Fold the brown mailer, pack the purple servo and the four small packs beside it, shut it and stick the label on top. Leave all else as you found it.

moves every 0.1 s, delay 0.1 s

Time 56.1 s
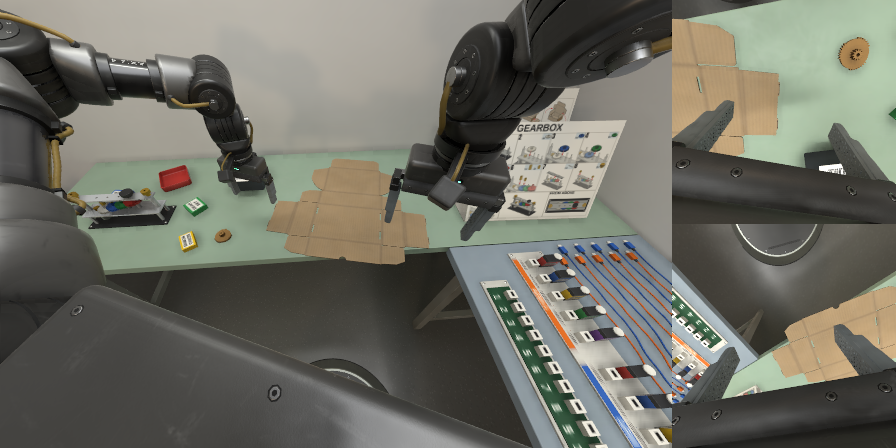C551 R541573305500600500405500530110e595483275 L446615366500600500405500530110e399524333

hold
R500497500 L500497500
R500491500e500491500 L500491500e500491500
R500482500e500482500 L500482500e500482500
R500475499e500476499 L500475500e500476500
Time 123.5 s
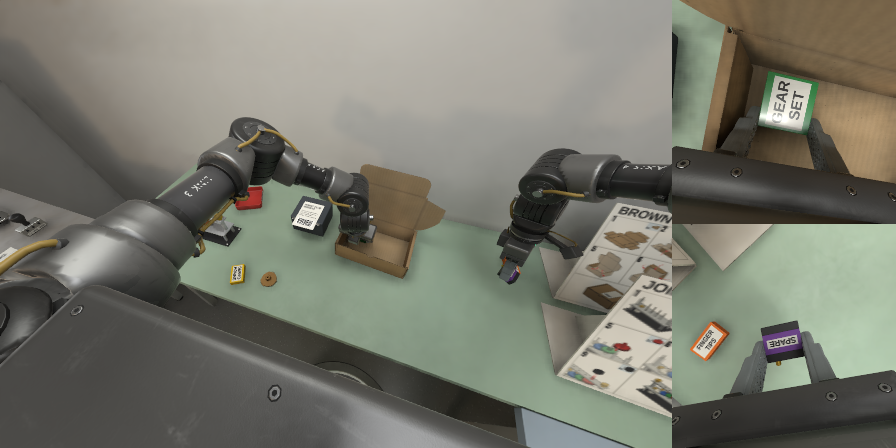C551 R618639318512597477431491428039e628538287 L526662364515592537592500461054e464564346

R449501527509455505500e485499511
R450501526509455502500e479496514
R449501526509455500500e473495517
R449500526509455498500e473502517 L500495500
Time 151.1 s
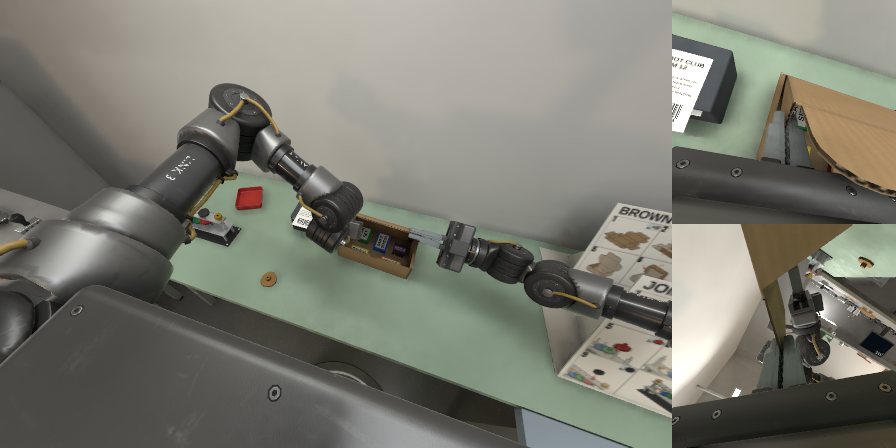C551 R550611331408500539472568433002e648579257 L515635358527569567594494467008e461551347

hold
hold
L494492493501501501500e510482498
Re500500499 L485479483501503502500e527457491
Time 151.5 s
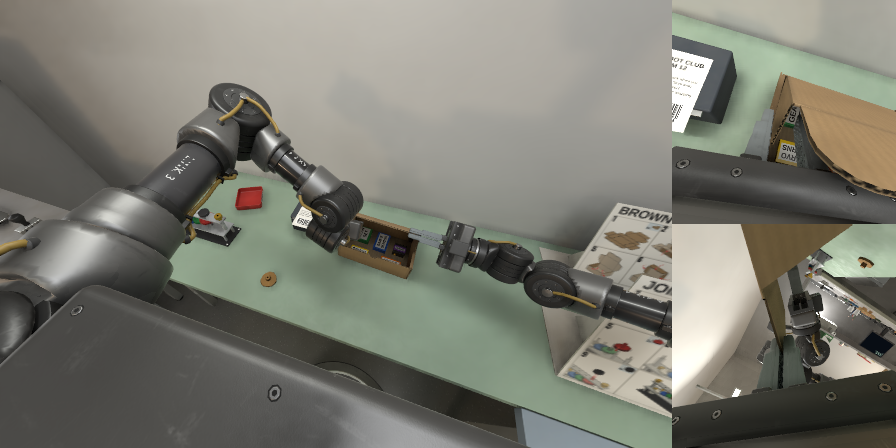C552 R550611331408500539472568433002e648580257 L515635357527570567594494467025e461551347

L472476486501503502500e518449491
L459486499500501502540e476469500
L459495512494496498540
R499500502 L466503517487491492540e399514509
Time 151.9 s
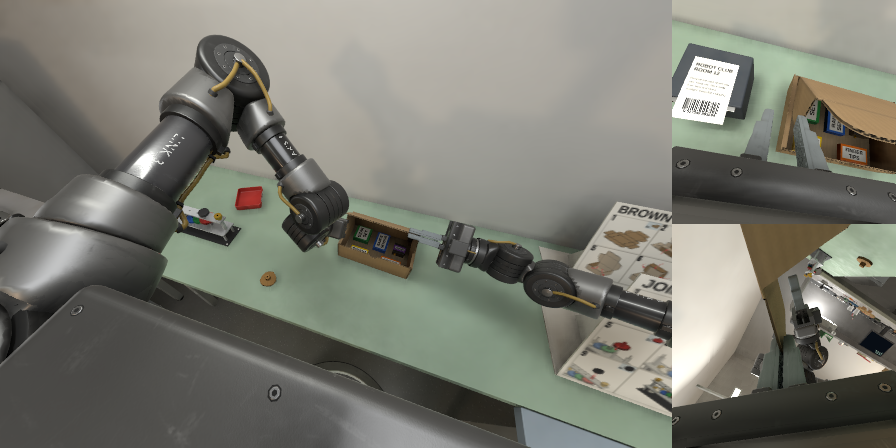C551 R550611331408500538472568432002e647580258 L502627355528570566593497465026e462535346

L479505516480484486540e405520501
L492504514474477482540e429516495
L502504512469473482534e457507494
R501501499500500500500 L505505511467470483500
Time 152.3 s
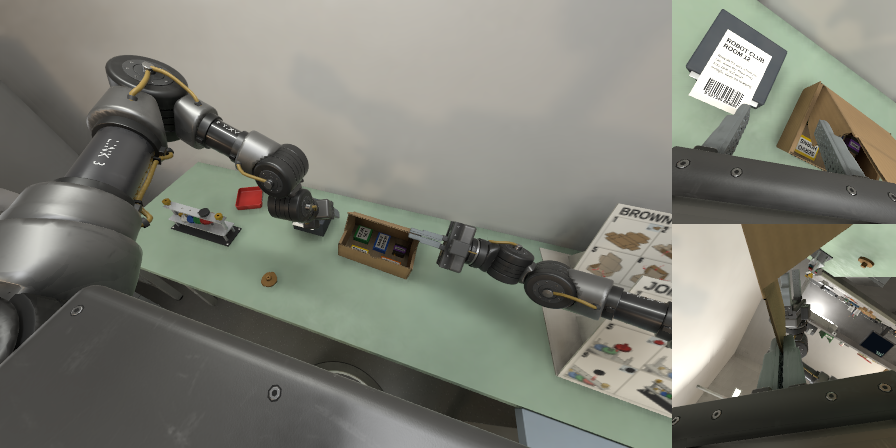C551 R551611331408500539472568433002e648580256 L496629360528582550596471494082e429540347

R501501500 L504505511467468485500
L503505511467467488500
R499506496504500499500 L503504511467467491500
R496514488510500496500 L503504510467467494500
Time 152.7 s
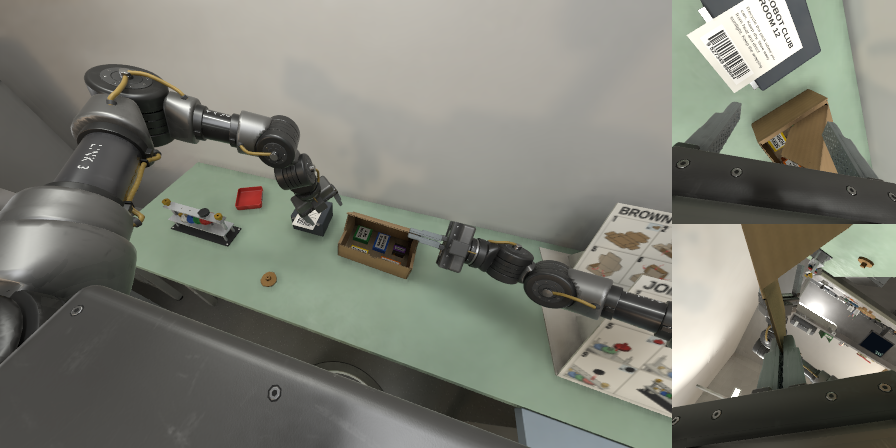C551 R550611331408500539472569433002e648580257 L498631365528593522578464551095e422543346

R494523483514500494500 L505506509469468498500
R493527481516500493500 L507509507472471500500
R495522486513500494500 L514518501479478501500e526516506
R498512493507500497500 L521530496487487501500e529521504
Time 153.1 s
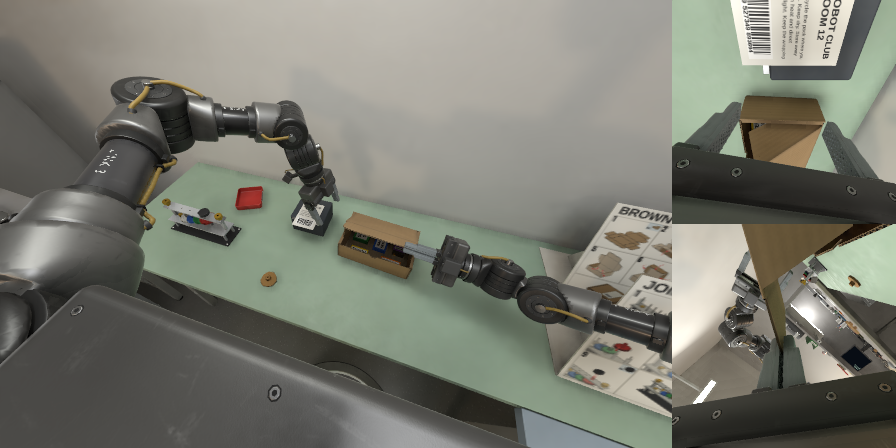C551 R547620324408500539478583449002e647584255 L500634369528596493546493589095e427547347

R499508496511500496500e498501502 L528531491494494500500e528521504
R498512495522500491500e497502504 L531524488
R498517495533500486500e495505505 L526518489501500500500
R499521496539500483500e494507505 L516519493
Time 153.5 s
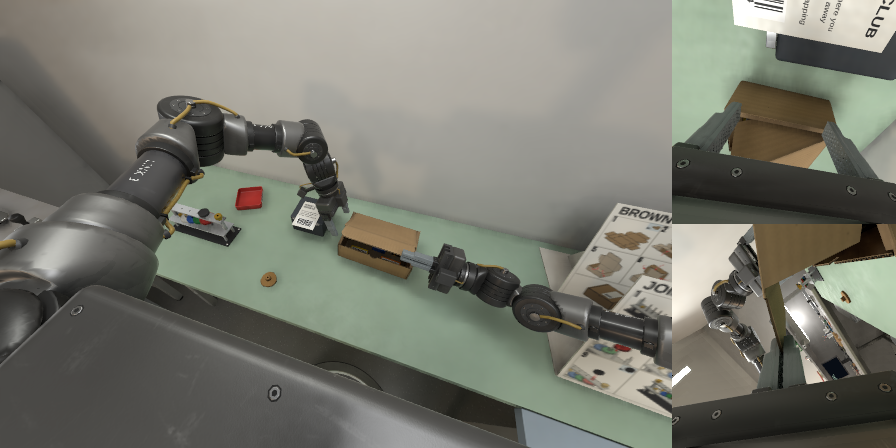C551 R547624322408500539487594469002e646585255 L511645365529595488538500592095e438555348

R500521499542501482500e493506507 L506515498
R500521502542501482500 L500509499
R501521506542501482500
R503520510542500482500
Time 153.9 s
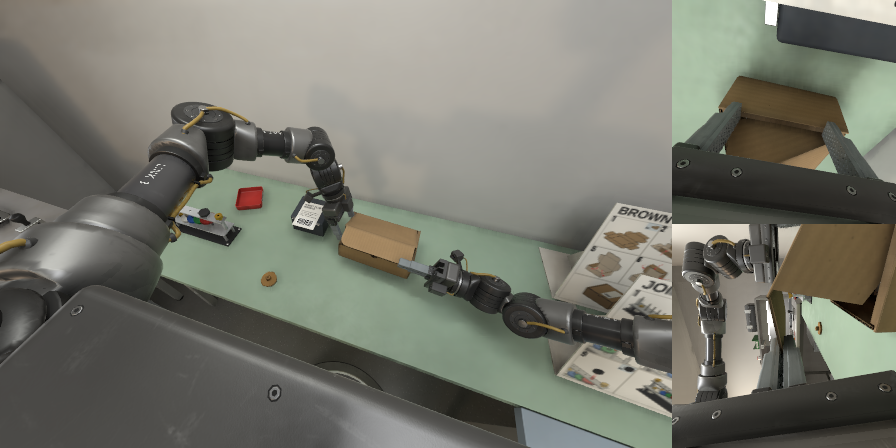C551 R547633322408500539510596525003e643588259 L514648364529595488539500592095e442558349

R504518512541500483500
R504515513538500484500
R504512514535501485500e490502513
R504509514531501486500
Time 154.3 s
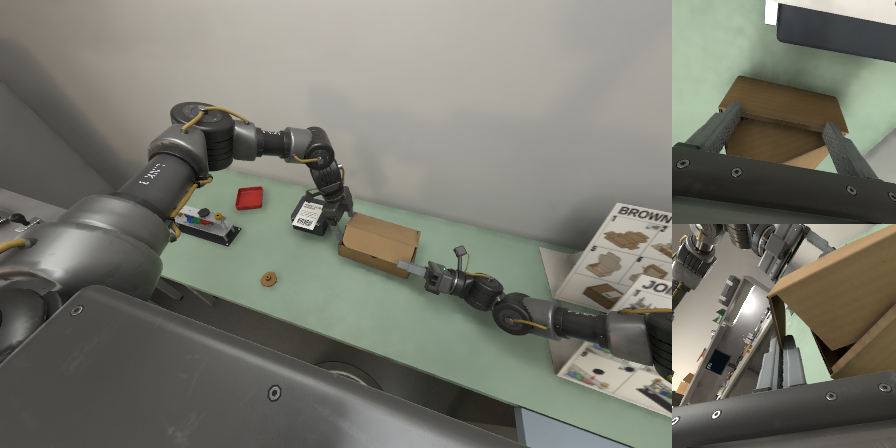C551 R548640326408499538529564571003e639592262 L514648364529595488539500592095e442558349

R503505511522500490500
R501502506511500495500
R499499499496500502500
R497495493482501508513
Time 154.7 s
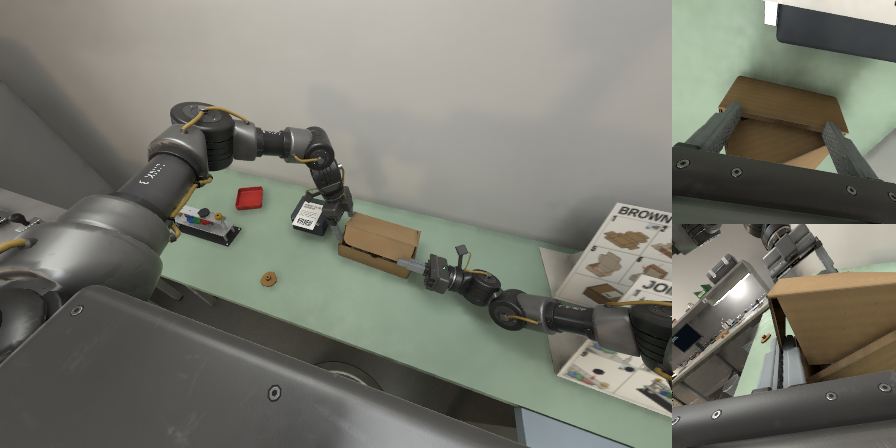C551 R550642329408500538535541584002e636592266 L514648364529595488539500592095e442558349

R495491490473501511500
R495489489468500513500
R496490492471500511500
R498493494479500509500e505495496
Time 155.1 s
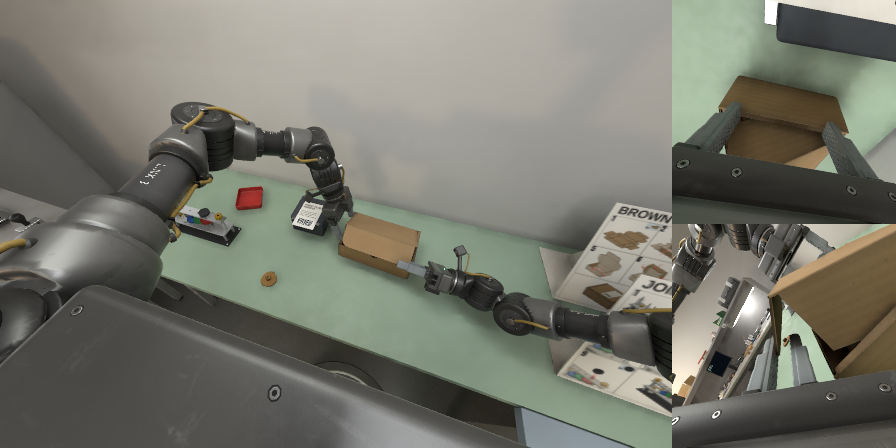C551 R548638325408500539525575561016e639591262 L514648364529595488539500592095e442558349

R507496494487500505500e507494494
R521498490493500503535e512492487
R529497490499500499500e516488483
R528496492505499494500
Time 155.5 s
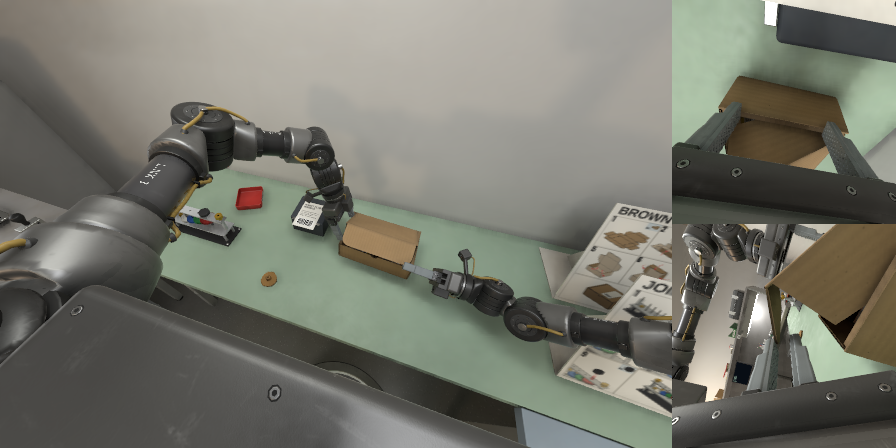C551 R553636321408500539520586547017e643589258 L514648364529595488539500592095e442558349

R520494497513498486500
R512491503520498479500e513471497
R508489506525496475500e512468499
R508489507526494474500e510469499
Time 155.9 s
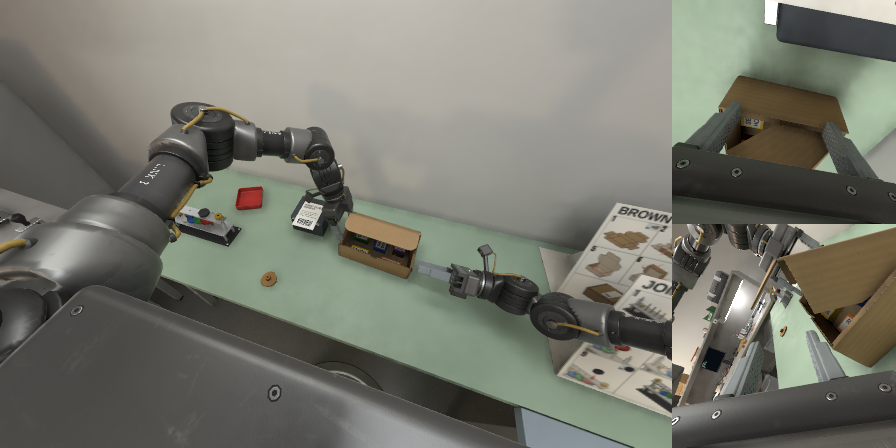C551 R560633320409512539536568564051e649580255 L514648364529595488539500592095e442558349

R508489507526492474500e508466502
R508489507525491474540e506470501
R506487508522490473500e504467504
R505484510517489473500e501461509
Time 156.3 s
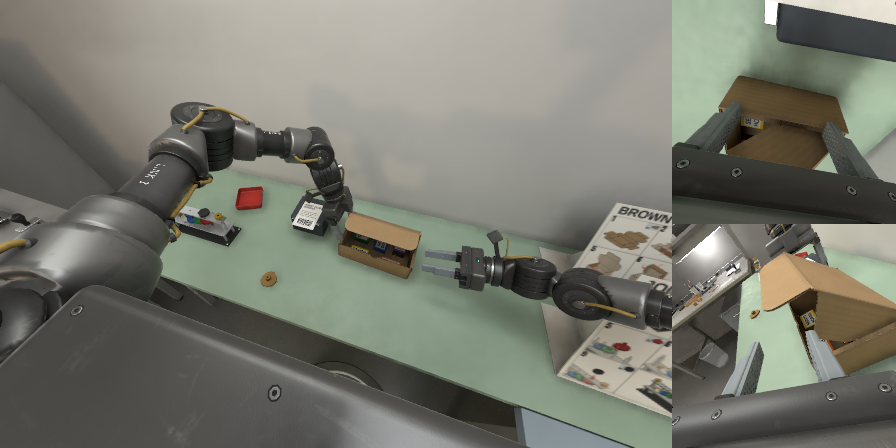C551 R563628322413532537545524586051e652567255 L514648364529595488539500592095e442558349

R498478515509490473500e493451522
R492473521500494472500e483440533
R484474524494498472500
R476478525493501472500
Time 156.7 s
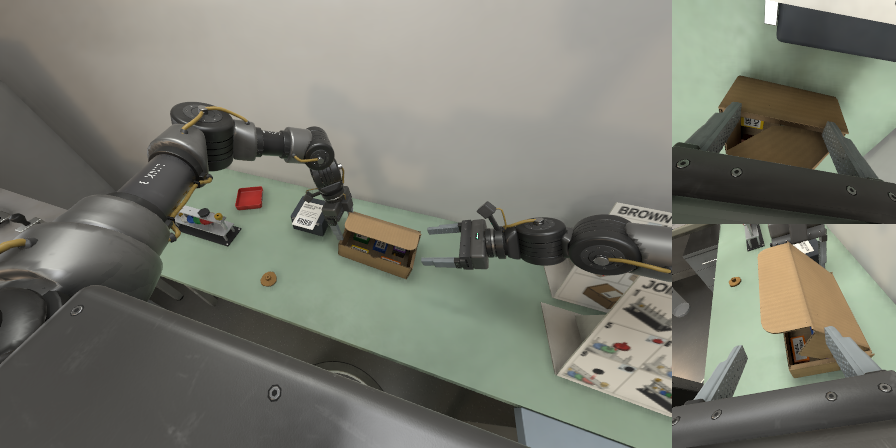C551 R561619329426560531539499592091e650549262 L514648364529595488539500592095e442558349

R467489524494502473500
R459496524497502474500
R455502523499502474500e415460554
R454503523499502475500e404464547
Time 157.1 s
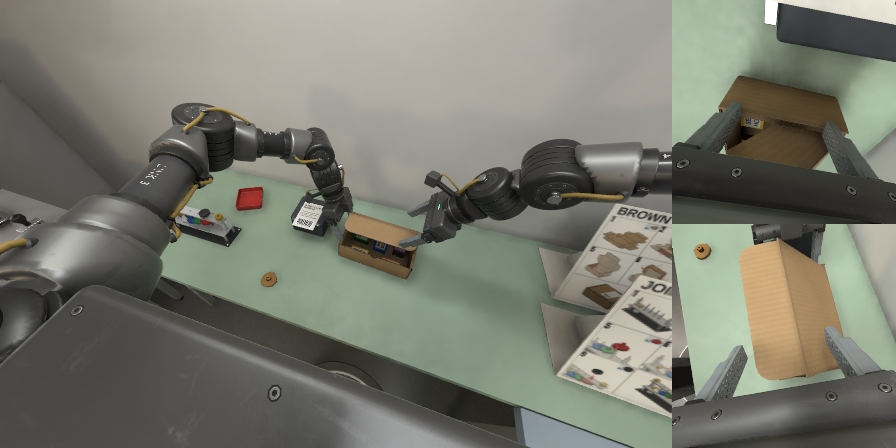C551 R548615338454584528539491592091e628528284 L514648364529595488539500592095e442558349

R465502517500502481500e424476530
R482501508500502490500
R497501502
hold
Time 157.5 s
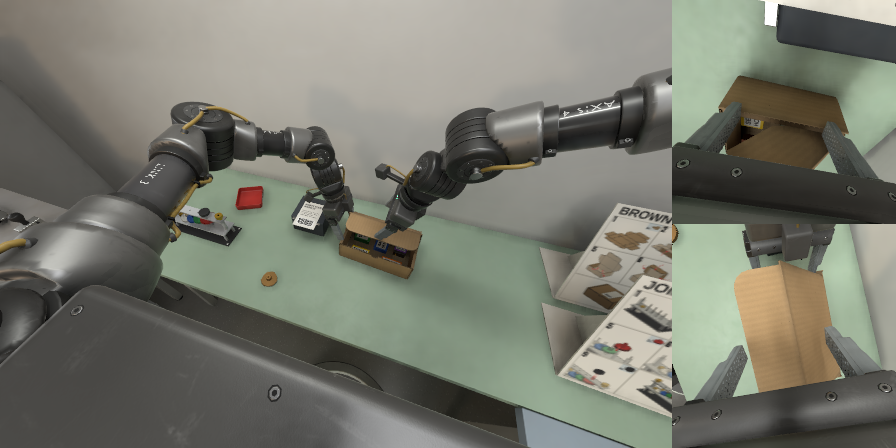C551 R537615343475593529538482591091e601517297 L515648364530595488539500592095e443558349

hold
hold
hold
R500501502
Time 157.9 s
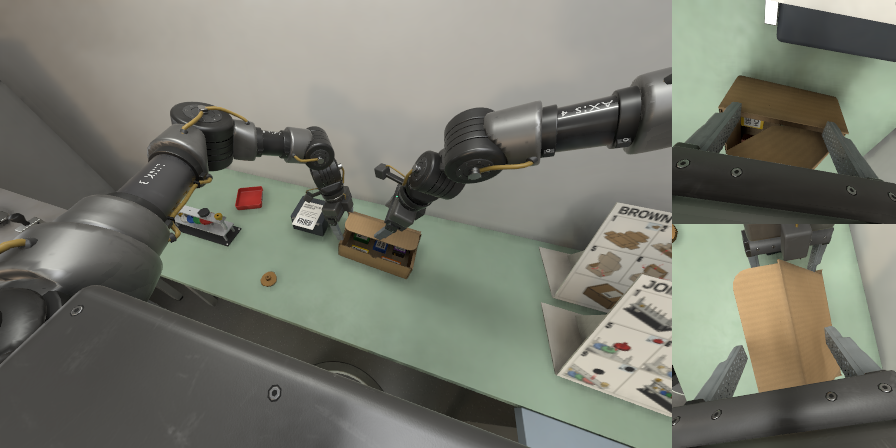C551 R536615343475592529538482591091e599517297 L514648364529595488539500592095e442558349

R500501502
hold
hold
hold
hold
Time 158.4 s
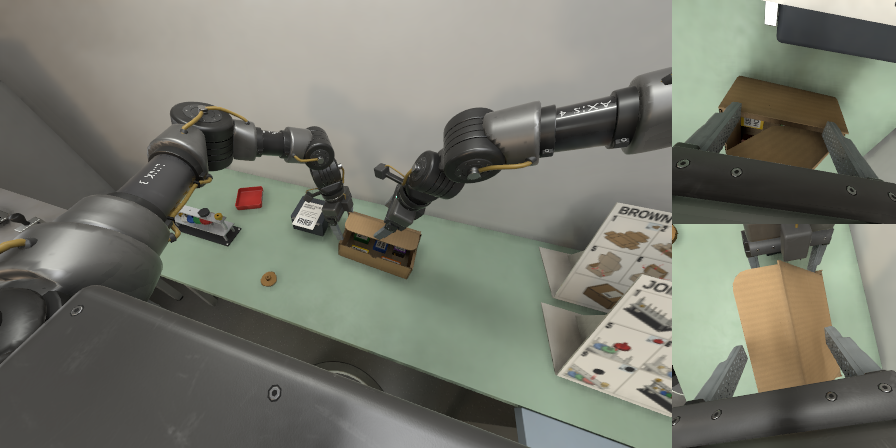C551 R536615343475592529538482591091e599517298 L514648364529595488539500592095e442558349

R502508505
R502516507
R501521503
R498522497
R497523493
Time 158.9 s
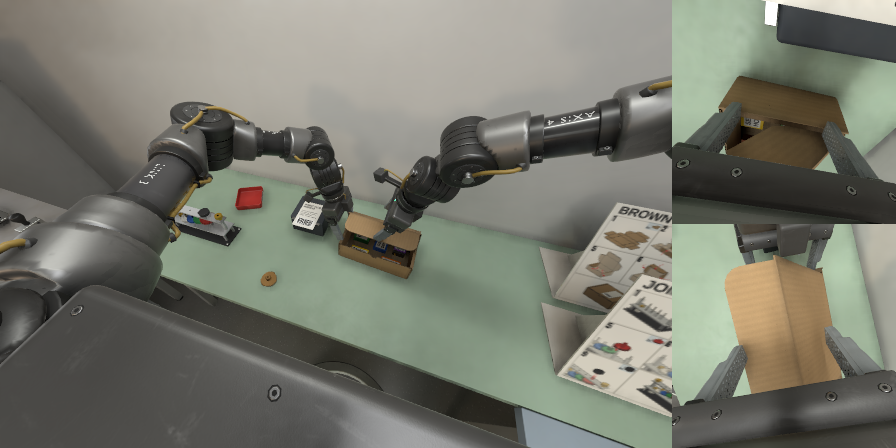C551 R537620345475592529538483591090e599521299 L514648364529595488539500592095e442558349

R497524494
R499524497
R500523501
R504519509
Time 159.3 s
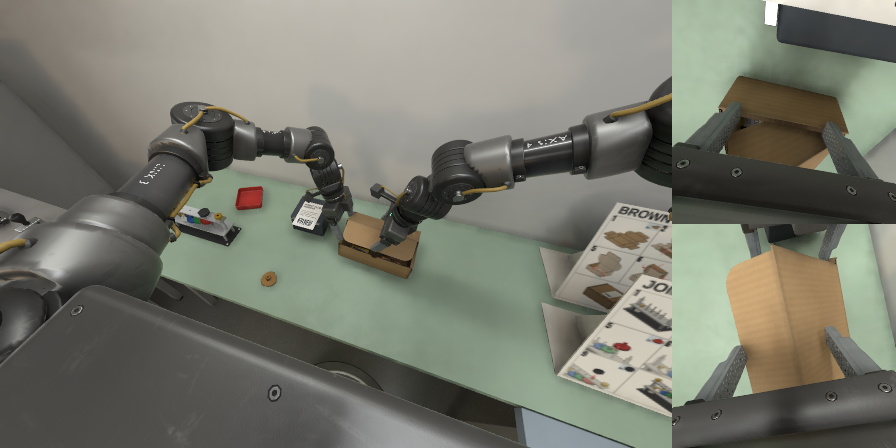C551 R536628342475592528538483591091e599528301 L514648364529595488539500592095e442558349

R506515515
R508510519
R508508519e505515501
R505510513e506518501
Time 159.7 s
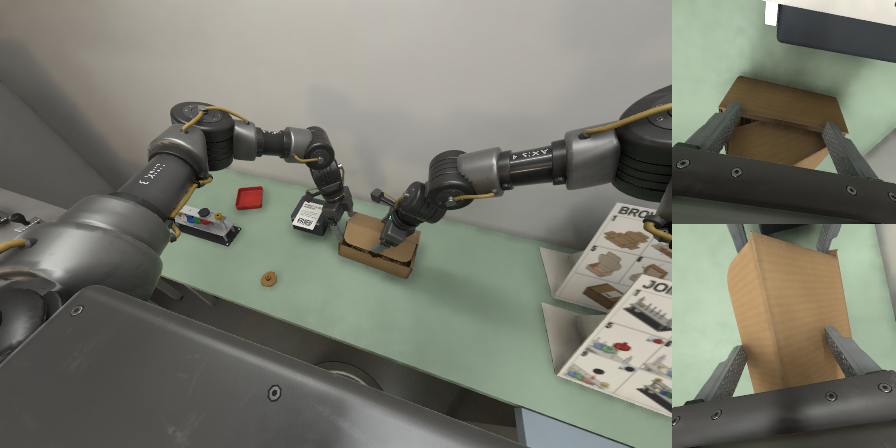C551 R537635346475593528538483591091e598533303 L514648364529595488539500592095e442558349

R502514505e502516502
R500517500e500514502
R499518499e498511502
R499515499
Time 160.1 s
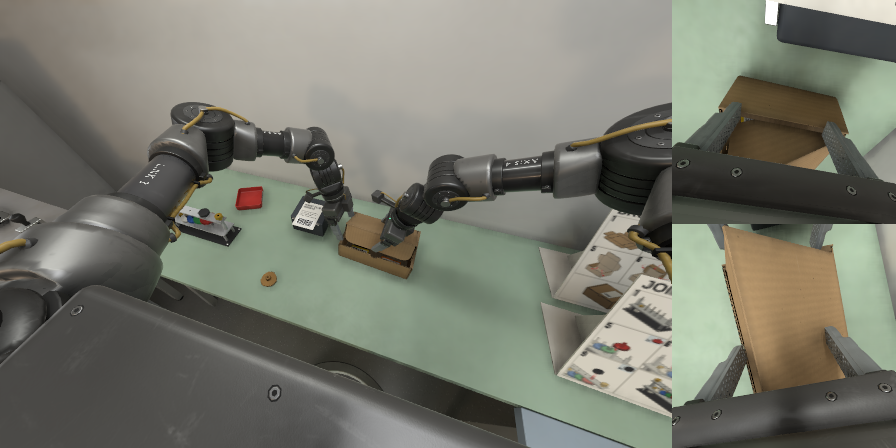C551 R538639349475593528538483591091e600540303 L514648364529595488539500592095e442558349

R499511498500500500519
R498510494
R497508492
R497506493
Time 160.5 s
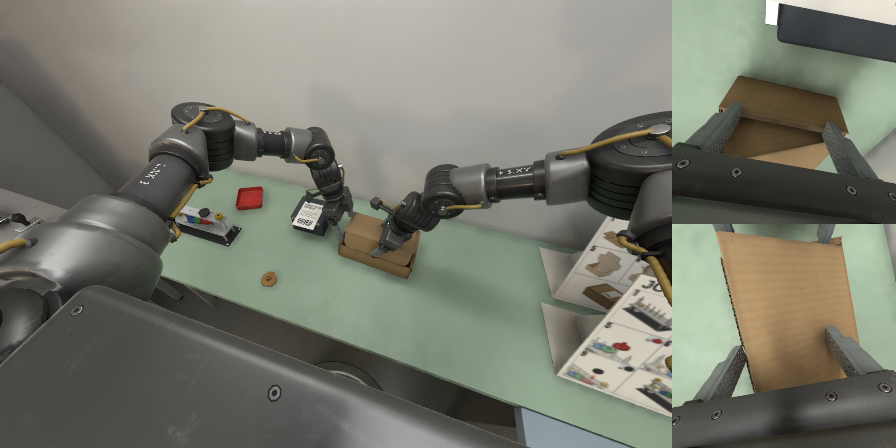C551 R538644347475592529538482590100e599542304 L514648364529595488539500592095e442558349

R498505497
R498509496497499501500
R498514495495499502500
R497517496493500503500
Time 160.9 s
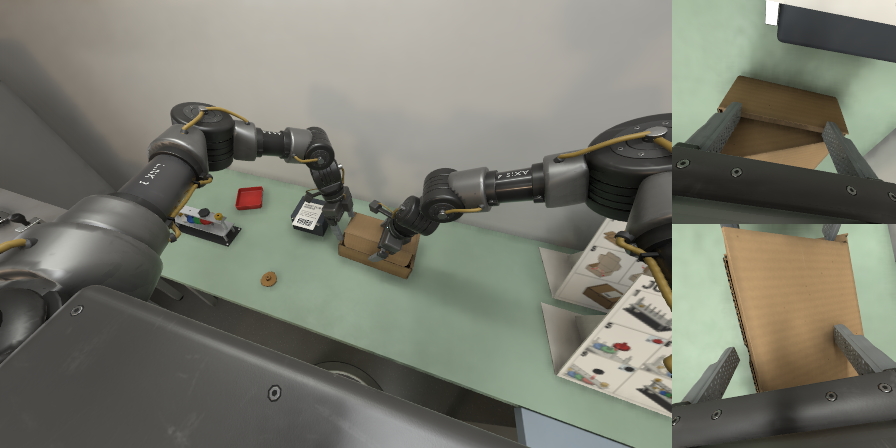C551 R537644346475592530538481590110e599543304 L514648364529595488539500592095e442558349

R498516497494500502500
R498511498
R499503498497500501500 L499507500
R499491498497501501500 L497501501
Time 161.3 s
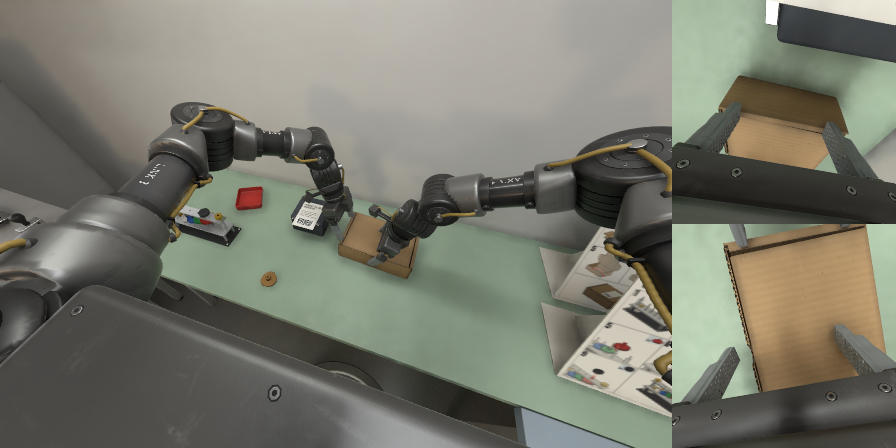C551 R537649345473593525539486591110e599547304 L514648364529595488539500592095e442558349

R501479500496503501460 L494493503501500500460
R508474505495513501460 L485478502506501498460
R515479507493523501460 L474467500513501496460
R518486507492528500460 L461475494523502492460
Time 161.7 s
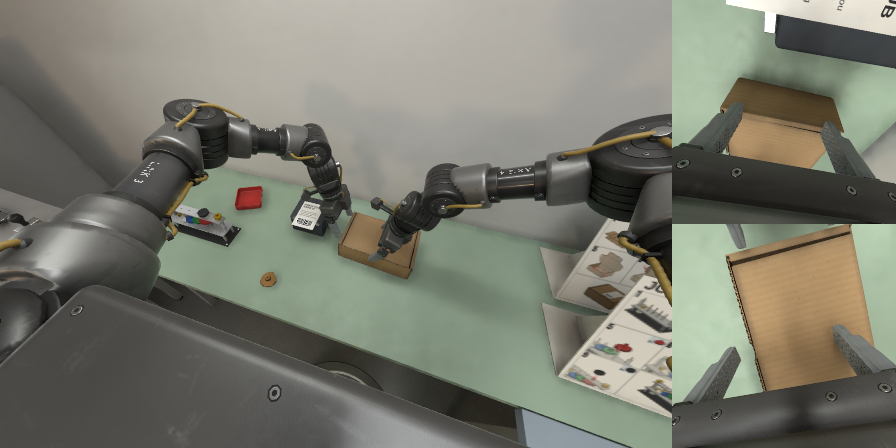C552 R538643345474594523545490589100e600542302 L511644364530595490539497592084e437555348

R519490509493529500460 L454489489531503488471
R518493509494527500460 L453497486533503487500e414517469
R516495508495524499473 L459497487530502489500e426522465
R514496506496520499500 L465497488527502490500e434527459
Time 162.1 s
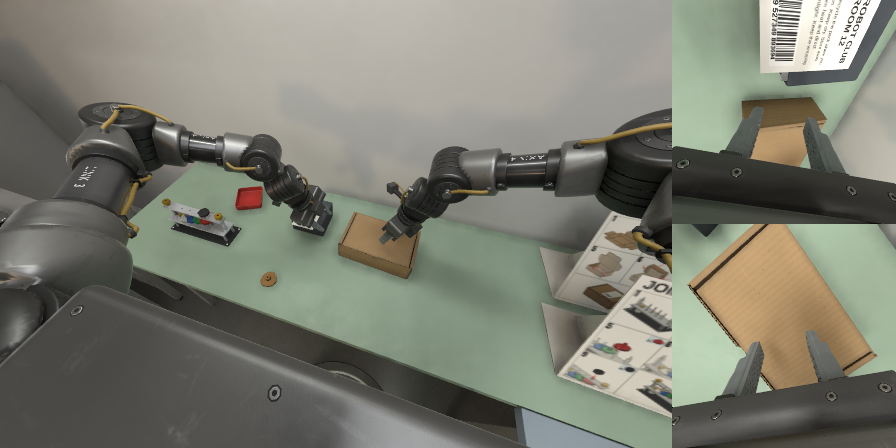C551 R546638348483596523576499565043e602540302 L494638361543587525539457582041e406556341

R513496505497519500500 L468498488525502491500
R513496505497519500500 L467498488525501492500
R511496505498518500500e496496501 L467497489524501492500
R510496505498516499500e496496501 L467497491523501493500
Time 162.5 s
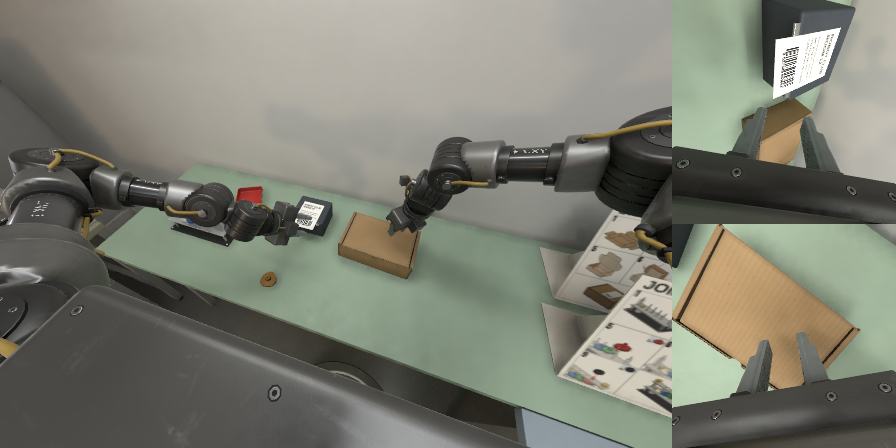C551 R551636351489597522591501540030e601540302 L481636356554567552533427560040e381567323

R511496505499516499500e499498500 L469496492523500493500
R513496506499517500500 L471497492522500494500
R518495508498524500500 L479498495516500496500
R522492510498532499500 L490499499509500498500
